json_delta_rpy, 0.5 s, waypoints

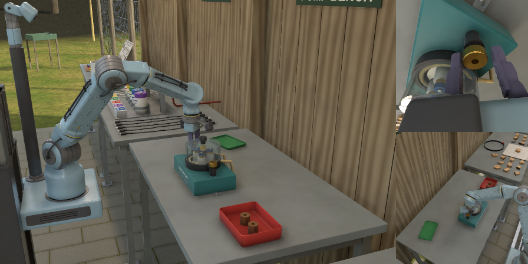R 549 -108 114, -1 -1 -100, 75 66 -1, 35. Base. Camera 103 -1548 671, 30 90 -32, 95 -32 -1

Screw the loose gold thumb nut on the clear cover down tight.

{"arm": {"position": {"x": 1.0, "y": 0.1, "z": 0.0}, "rotation": {"roll": 0.1, "pitch": 0.0, "yaw": 1.6}, "grip": 0.30}, "base": {"forward": 0.0, "left": -0.1, "turn_left": 0.0}}
